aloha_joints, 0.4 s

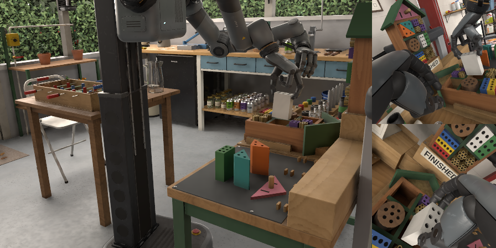R joints 95 42 -117 113 47 -62 123, 546 -36 183, -6 0 -100, 97 -22 -6, 55, tips 18 10 124, 27 82 125, 6 82 125, -13 41 62. L joints 18 33 0 89 93 -79 -44, 570 204 211, -7 -53 -85, -52 74 -42, 10, tips 17 -34 123, 25 -60 124, 6 -60 125, -14 -60 121. Torso joints 785. Base. Camera 702 -1224 441, -38 88 -29, 92 39 -3
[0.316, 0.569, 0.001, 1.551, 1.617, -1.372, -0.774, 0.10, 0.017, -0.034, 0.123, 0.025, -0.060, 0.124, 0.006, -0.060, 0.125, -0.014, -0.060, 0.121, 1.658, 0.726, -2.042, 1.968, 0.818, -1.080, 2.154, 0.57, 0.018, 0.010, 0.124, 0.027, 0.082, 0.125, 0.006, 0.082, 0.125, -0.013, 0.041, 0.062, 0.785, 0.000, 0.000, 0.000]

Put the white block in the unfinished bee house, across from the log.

[0.316, 0.570, 0.002, 1.550, 1.618, -1.372, -0.775, 0.10, 0.016, -0.034, 0.124, 0.024, -0.060, 0.125, 0.006, -0.060, 0.125, -0.014, -0.060, 0.121, 1.626, 0.705, -2.051, 1.933, 0.780, -1.063, 2.158, 0.42, 0.017, 0.014, 0.124, 0.027, 0.081, 0.125, 0.006, 0.079, 0.125, -0.013, 0.040, 0.062, 0.785, 0.000, 0.000, 0.000]
